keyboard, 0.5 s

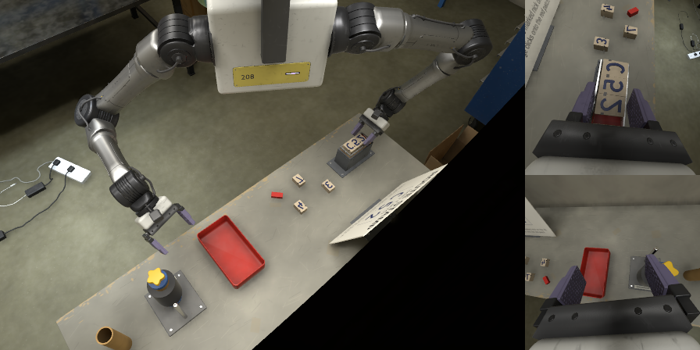R -228 933 388, 61 64 -47, -61 0 -80, 94. L 380 1124 867, -61 62 -50, -63 0 78, 52. Base. Camera 1251, 0 85 53, 100 0 0

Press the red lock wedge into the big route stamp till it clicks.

L> a9 r20 s5 z6
